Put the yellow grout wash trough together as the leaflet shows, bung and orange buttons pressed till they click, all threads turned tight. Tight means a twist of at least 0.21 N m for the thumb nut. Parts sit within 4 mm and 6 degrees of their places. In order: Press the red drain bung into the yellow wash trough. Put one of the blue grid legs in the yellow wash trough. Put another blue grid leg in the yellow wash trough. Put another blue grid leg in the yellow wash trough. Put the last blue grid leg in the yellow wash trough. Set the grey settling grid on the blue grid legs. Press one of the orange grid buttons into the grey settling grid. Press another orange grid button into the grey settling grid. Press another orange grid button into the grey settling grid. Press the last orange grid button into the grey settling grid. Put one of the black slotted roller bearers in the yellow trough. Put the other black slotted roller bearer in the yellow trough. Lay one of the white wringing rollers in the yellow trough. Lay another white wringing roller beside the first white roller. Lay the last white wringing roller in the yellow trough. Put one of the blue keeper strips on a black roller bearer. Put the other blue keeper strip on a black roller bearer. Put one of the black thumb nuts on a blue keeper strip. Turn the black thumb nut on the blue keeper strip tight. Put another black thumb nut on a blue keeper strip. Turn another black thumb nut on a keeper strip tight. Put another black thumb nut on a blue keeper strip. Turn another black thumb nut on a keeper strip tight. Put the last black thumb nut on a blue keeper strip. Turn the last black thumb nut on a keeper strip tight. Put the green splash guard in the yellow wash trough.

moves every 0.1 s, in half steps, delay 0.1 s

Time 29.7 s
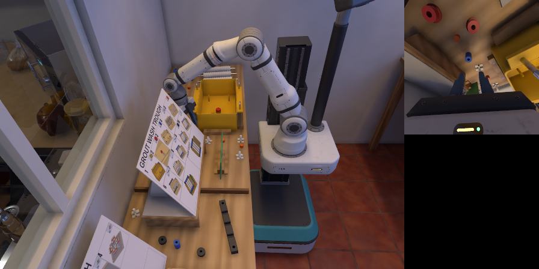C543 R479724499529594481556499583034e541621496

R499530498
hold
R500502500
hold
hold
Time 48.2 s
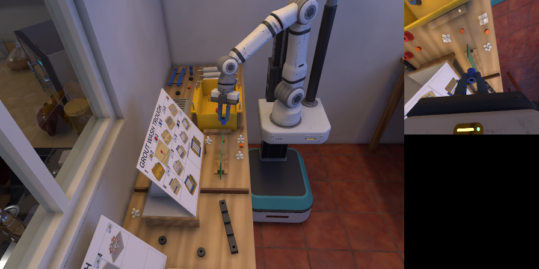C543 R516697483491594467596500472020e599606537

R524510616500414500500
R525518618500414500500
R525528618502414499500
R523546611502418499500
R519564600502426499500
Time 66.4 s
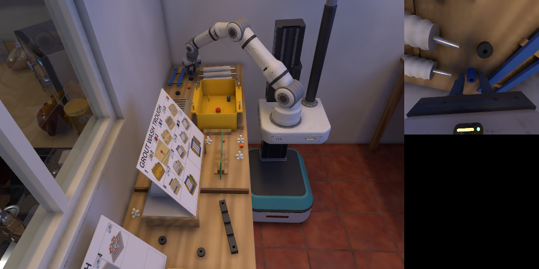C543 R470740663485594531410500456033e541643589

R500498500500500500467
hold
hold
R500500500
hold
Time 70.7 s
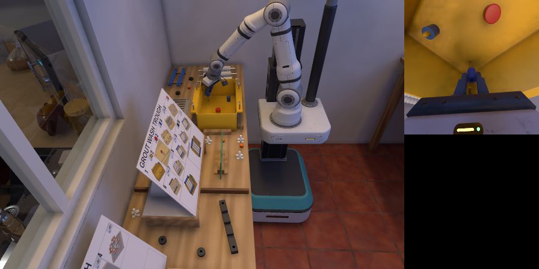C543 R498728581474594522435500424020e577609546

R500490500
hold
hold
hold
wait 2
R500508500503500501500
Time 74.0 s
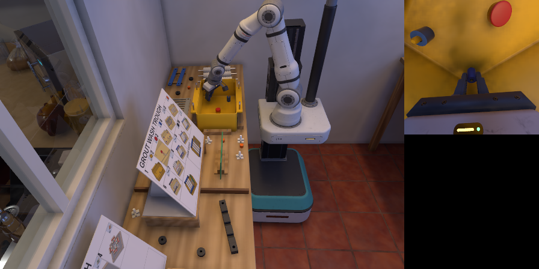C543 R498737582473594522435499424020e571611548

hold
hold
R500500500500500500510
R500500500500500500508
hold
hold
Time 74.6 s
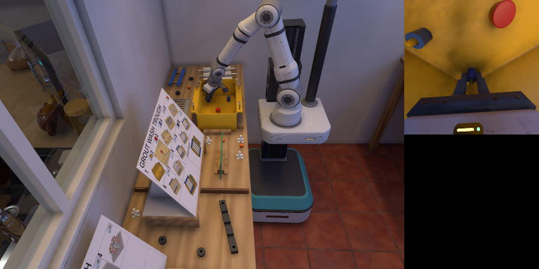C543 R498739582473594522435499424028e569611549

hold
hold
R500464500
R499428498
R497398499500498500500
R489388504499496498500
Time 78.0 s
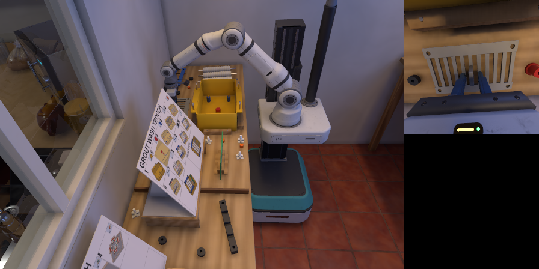C543 R451737565500600500494500400028e532633550

R500506500
hold
R500500500500500500472
hold
hold
hold
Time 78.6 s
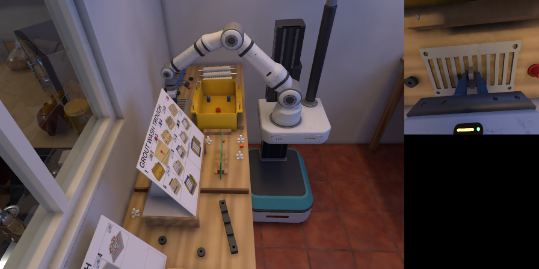C543 R451739565500600500494500400014e531634550

hold
hold
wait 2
R502462499
R502420499
R506386499
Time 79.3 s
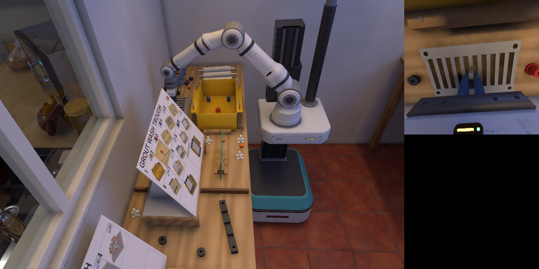C543 R451734565500600500494500400010e532633550

R511374498
R524370498
R536372495
R553380492
R572392488
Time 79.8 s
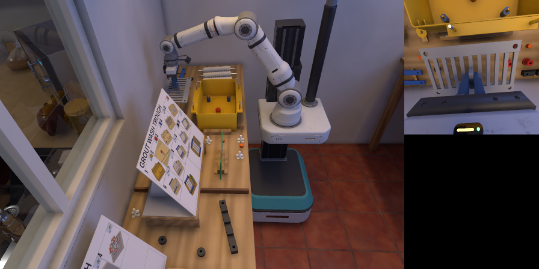C543 R457700564499600500494500400010e546622547

R595418484
R613444480
R626476477
R628504476
R621536478499498498500
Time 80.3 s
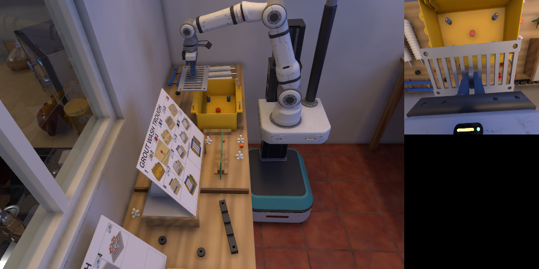C543 R489685558499600500494500400010e579608541

R609564480
R586592485
R563608489
R538614494
R521608497
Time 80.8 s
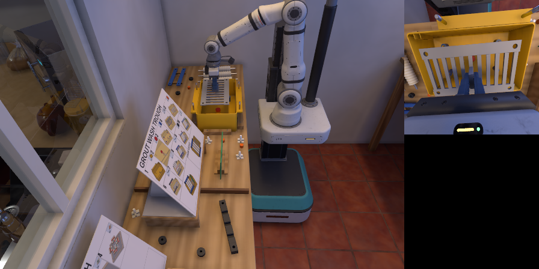C543 R509707555500600500495500400010e592606539

R508584498
R503556498
R502528499
hold
hold
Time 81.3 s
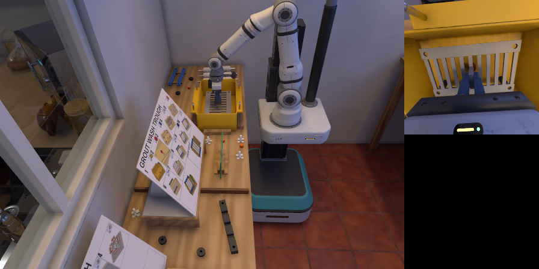C543 R511724554500600500494500400010e583607541

hold
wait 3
R497508499
R496518500499502503500
R496520500
R500518500
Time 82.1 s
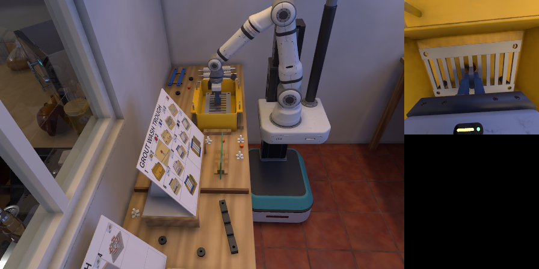C543 R510726554499600500494499400010e582607541

R499516498
R499514498
R500508500
hold
hold
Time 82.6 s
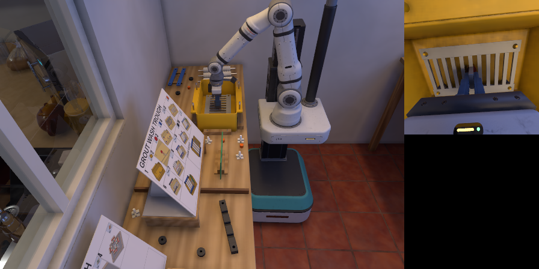C543 R511730554499600500493500400010e579608541

hold
R500502500500500500514
hold
hold
R500498500
hold
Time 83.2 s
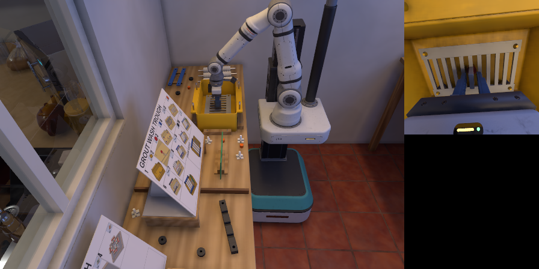C543 R511730554499600500493500400024e579608542

hold
hold
R500468500
R500436496500502500500
R503422477500512500500
R503428454500526500506
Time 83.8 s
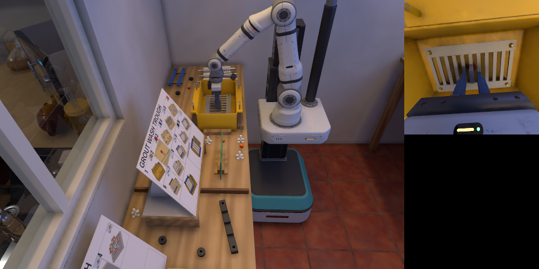C543 R510723554499600500493500400024e584607540

R506440423500542500500
R508452398500554500500
R507464385499560498500
R508474379499562498500
R509488377499564498500
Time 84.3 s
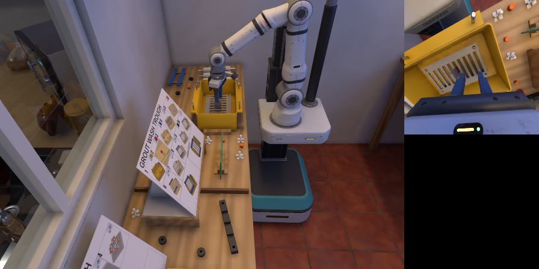C543 R512708532499600500455500411030e595606537

R508502379500564500500
R507528389498560501500
R505554402498552501500
R505578432497536499500
R501590462497520499500
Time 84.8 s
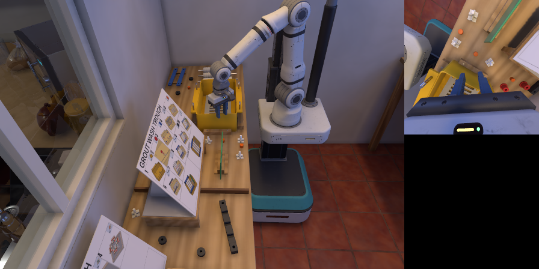C543 R514711502499600501414500448030e589606533

R500576484
R500552496
R500526500
hold
hold
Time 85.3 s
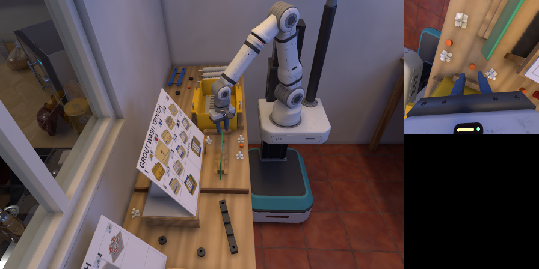C543 R515728497500600500410500456030e579608527

hold
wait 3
R499526498
R500550496
R499558494
R500550496
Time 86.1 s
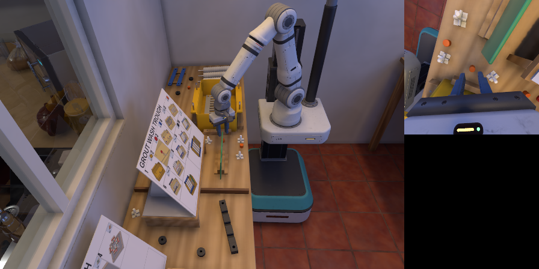C543 R515733497500600500410500456030e575609526

R500540500
R500528500
R500514500
hold
hold
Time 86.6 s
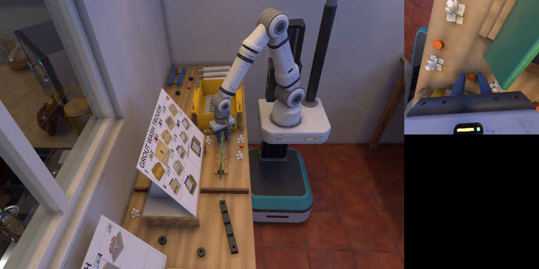C543 R514743496500600500410500456030e568612522

R500500500500502500470
hold
hold
hold
hold
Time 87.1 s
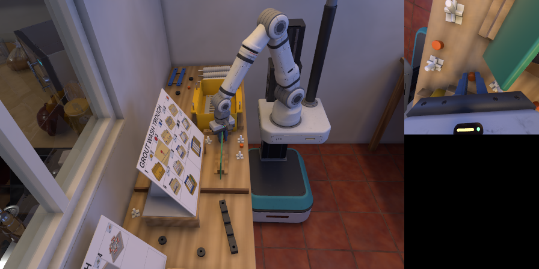C543 R514743496500600500410500457017e568612522

hold
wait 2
R500462500
R502422503500504500500
R505390513500516500500
R506382522502532499500
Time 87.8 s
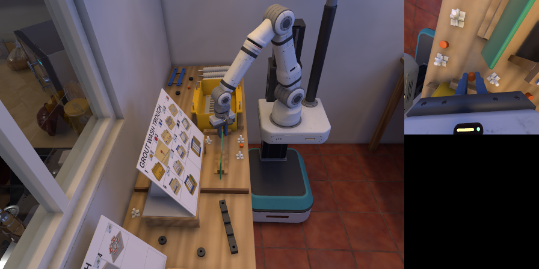C543 R515732497500600500409499459017e574610525

R511388538502556499500
R518406554502578499500
R518432563500590500500
R519458565502594499500
R519482565502596499500
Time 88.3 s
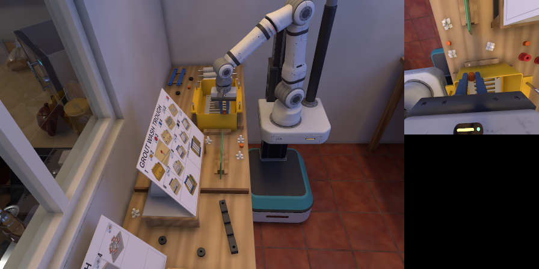C543 R518707509500600499402500521017e595606536

R518498563503594501500
R516522560503588501500
R515546554502576499500
R511574538500556500500
R509590523501534502500
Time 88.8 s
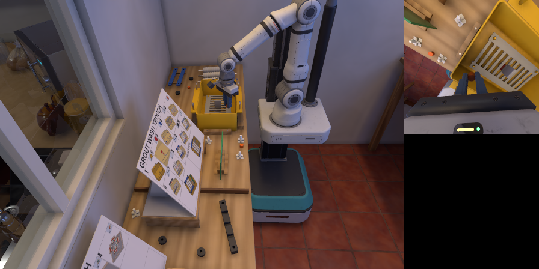C543 R523715526500600499449501586017e600606537

R504578511503516501500
R502554503
R500528500
R500508500498500501500
R500500500
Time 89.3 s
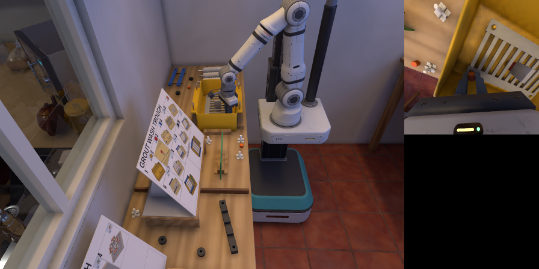C543 R523728527500600500456500590017e592606536

R500498500500500500500
hold
hold
R500500500
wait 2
R499510498
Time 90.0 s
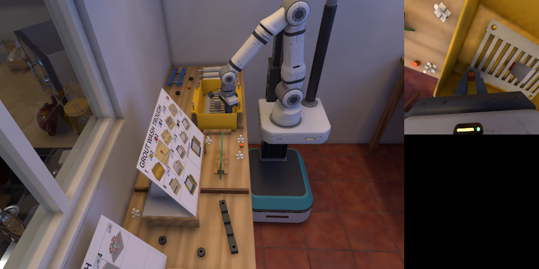C543 R523728527500600500456500590017e592606536

R498520497498500501500
R498522497
R499518498
R500510500
R500504500
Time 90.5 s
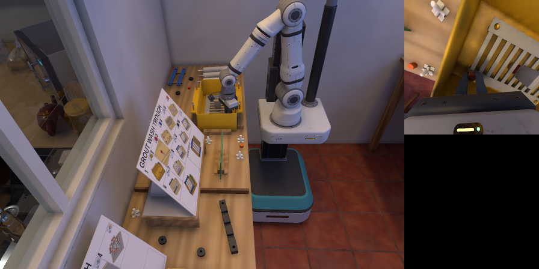C543 R523732527500600500456500590017e588606536

hold
hold
R499506498
R499510498
R499516498
R499520498
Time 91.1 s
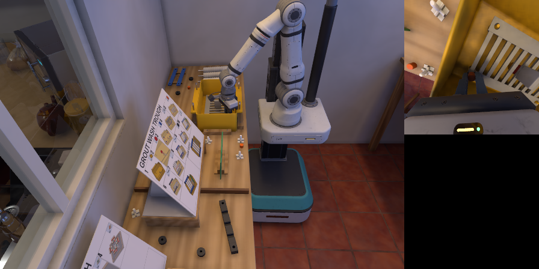C543 R523732527500600499456500590017e587606536

hold
hold
R499508498
R499498498
R499496498
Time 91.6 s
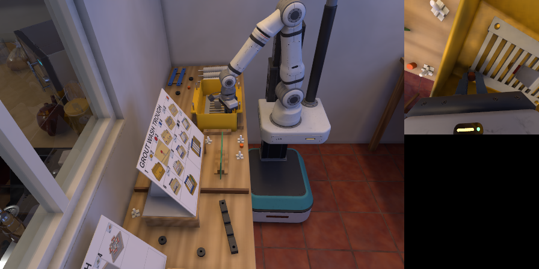C543 R523732527500600500456500590017e587606536

hold
hold
R498496501500500500510
R498496501500500500507
hold
hold
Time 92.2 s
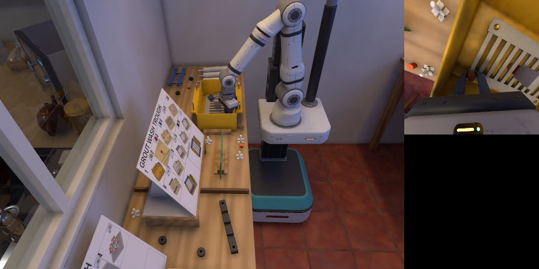C543 R523732527500600500456500590024e588606536

hold
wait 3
R501468497
R502432496
R506406487501494502500
R511402471500488500505
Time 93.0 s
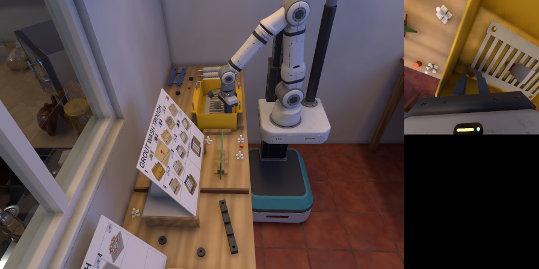C543 R523725526500600499456500590024e594606537

R517420446500480500500
R523448424501472497500
R531484406501466497500
R533514395499462498500
R535538394499460498500
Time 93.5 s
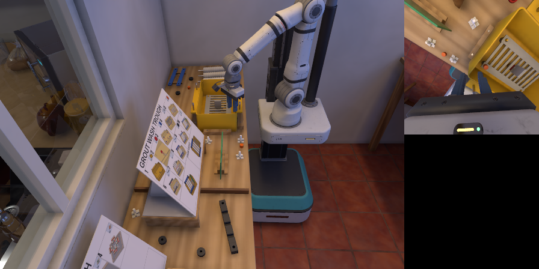C543 R528708510499600500438499579029e606606540

R531552398499462498500
R524566419499470498500
R518574443497478499500
R511564471
R504548491
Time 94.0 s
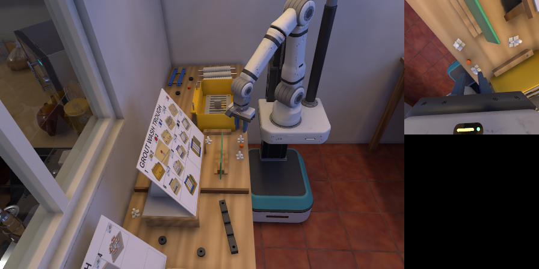C543 R536722487500600501418500557029e594606533

R502526499
R500510500500500500500
hold
hold
hold
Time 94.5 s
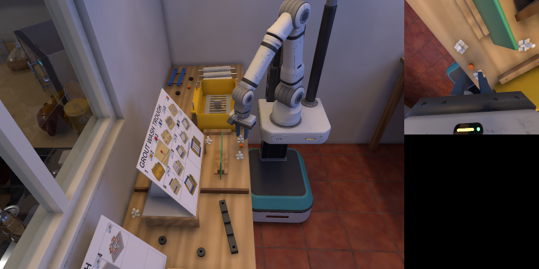C543 R536728486500600500417500556029e590606529

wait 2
R500536496
R498570492500498500500
R498572492
R501550497
R501526502
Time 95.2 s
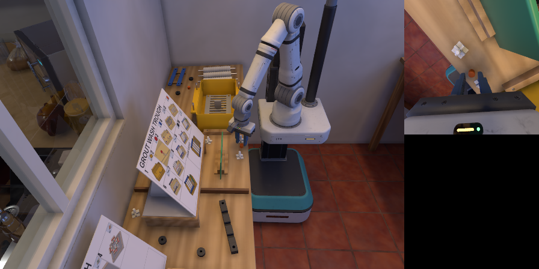C543 R536739485500600500417500556029e582608523

hold
R500500500
R500498500500500500471
R500500500
hold
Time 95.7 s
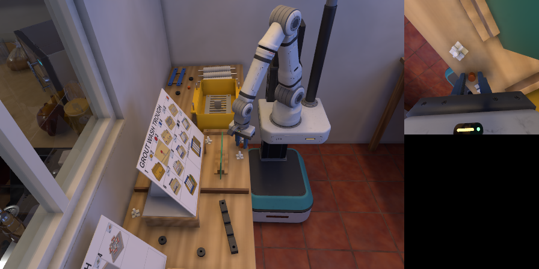C543 R536743485500600500417500556025e579609521

hold
hold
hold
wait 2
R500462500
R499422503
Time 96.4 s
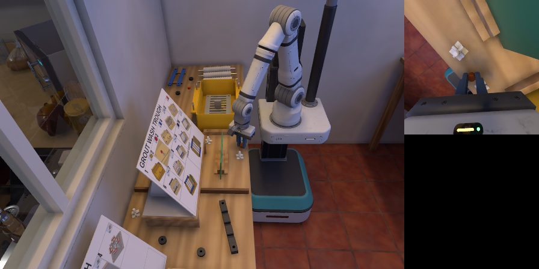C543 R536740485500600500417500556017e581608522

R496392509
R488382519
R477382536
R466394557
R451424579
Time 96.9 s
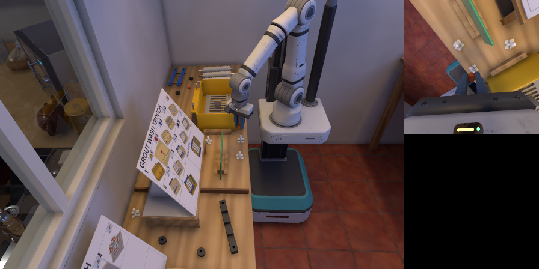C543 R533713491500600499417500555017e597606535

R442458599
R437488611
R440508616
R452516621
R467518626
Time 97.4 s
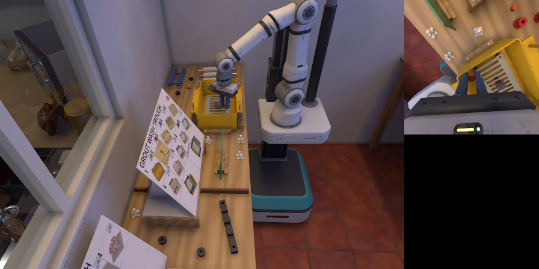C543 R518706518500600499417501555017e600606537

R485518629500498500500
R502518631
R520518630
R534518626
R539524623
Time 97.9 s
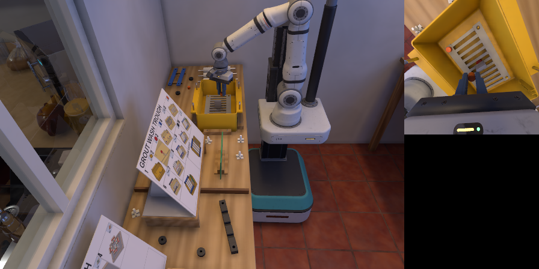C543 R517711553500600498416501555017e597606538

R541532617
R535550600
R528564576
R515564542
R506550515
